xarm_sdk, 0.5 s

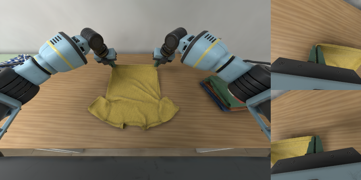R 707 -137 864, 36 18 -92, 4 -98 -18, 4. L 697 143 867, 36 -20 -91, -4 -98 20, 4. Base. Head 0 52. Camera 213 0 1227, 62 0 -79, 0 -100 0
right.set_servo_cartesian([707.5, -137.1, 864.1, -168.6, -20.9, -2.1])
right.set_gripper_position(27)
left.set_servo_cartesian([696.7, 143.0, 867.4, 167.6, -21.2, 2.4])
left.set_gripper_position(32)
base.move(0.0, 0.0, 0.0)
head.move(0.1, 51.9)

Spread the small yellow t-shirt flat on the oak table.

right.set_servo_cartesian([720.7, -138.4, 833.6, -174.5, -20.6, -1.0])
right.set_gripper_position(42)
left.set_servo_cartesian([705.8, 140.0, 835.2, 173.7, -20.5, 1.3])
left.set_gripper_position(43)
head.move(0.2, 51.9)
